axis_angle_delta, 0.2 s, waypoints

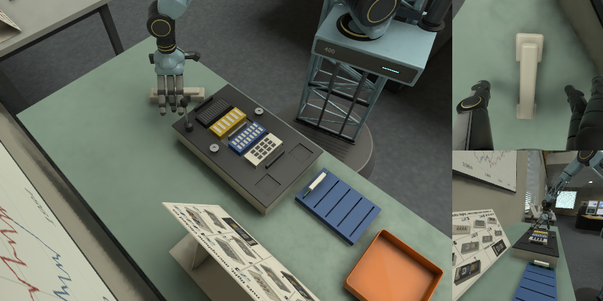R 498 -493 50, 2 1 -100, 87 49 2, 152, tips 0 -89 178, 30 121 160, 0 88 179, -30 121 160. Base. Camera 1115 100 899, -46 -30 -84, -50 87 -3

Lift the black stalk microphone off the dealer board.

position: -0.1 0.0 0.1; rotation: -0.59 0.80 0.00 0.3; thumb: 0.0 -0.3 -0.1; index: 0.0 0.4 -0.3; middle: 0.0 0.1 -0.1; ring: 0.0 0.4 -0.3
base: 0.0 0.0 0.0
